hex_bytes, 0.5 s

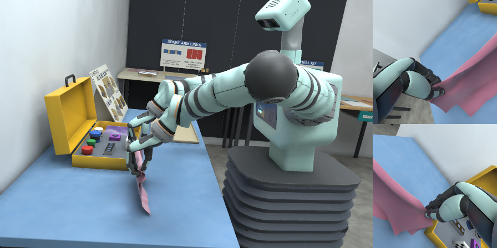R -122 360 951, 1 100 0, -99 1 -17, 0, tips 14 33 105, 20 41 105, 3 38 105. L -90 364 765, 0 100 0, 99 0 17, 0, tips 13 -31 105, 19 -42 105, 3 -41 105. Base. Camera 488, 3 28 96, 99 -11 0

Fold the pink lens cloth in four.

81080772180180181EFFF8008008008008008008008008007F97DF7117FB806837FFF800800800800800800800800800800800800
